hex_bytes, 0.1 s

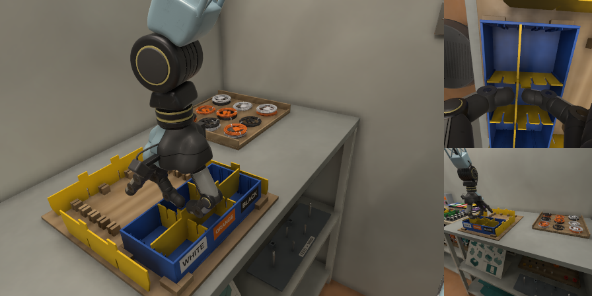R -88 386 469, -1 100 -1, -80 0 60, 9, tips 0 -17 157, 30 122 160, 0 15 160, -30 121 160. Base. Camera 1339, -3 49 87, 100 5 0

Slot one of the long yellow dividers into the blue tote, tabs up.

7F18087CC800800800EF4800800800800800800800800800800800800800800800
